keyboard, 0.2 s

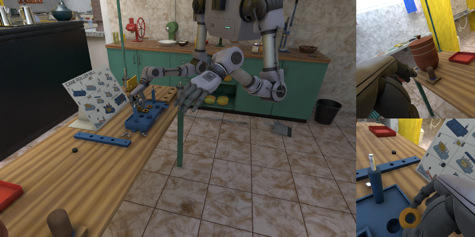R -231 561 1160, 18 91 -38, -95 6 -31, 20, tips 15 21 124, 22 68 125, 5 44 63, -12 43 56, -28 41 51. L 37 322 693, -41 91 -6, 56 30 77, 96, tips 15 12 123, 26 -105 124, 5 -106 125, -16 -106 122, -40 -102 103. Base. Camera 645, 0 48 88, 100 -1 0

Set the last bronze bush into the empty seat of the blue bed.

R> d10 f4 s17 l1 x16
